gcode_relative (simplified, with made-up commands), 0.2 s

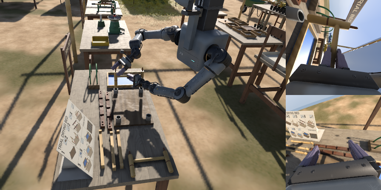R 544 -261 321, 82 0 -57, 0 -100 0, 94. L 386 -352 191, 35 -94 -1, 1 0 100, 19. Base. Camera 1066 1016 1079, -43 -70 -58, -87 48 6

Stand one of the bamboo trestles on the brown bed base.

T2 G91 G1 X-1.5 Y-0.4 Z-9.2 A0.0 B0.0 C0.0 S0.0
